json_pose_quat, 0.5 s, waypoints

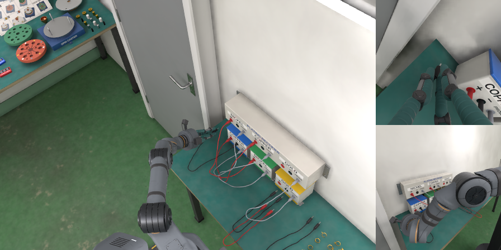R 589 -540 852, 4 -88 -48, 1 -48 88, 15. Base. Camera -430 100 2564, 53 -27 -80, -60 -79 -14
{"arm": {"position": [0.589, -0.540, 0.852], "rotation": [0.512, 0.859, 0.015, 0.012], "gripper": 0.015}, "base": [0.000, 0.000, 0.000]}

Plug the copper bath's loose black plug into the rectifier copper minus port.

{"arm": {"position": [0.492, -0.468, 1.013], "rotation": [0.515, 0.857, -0.005, -0.003], "gripper": 0.000}}
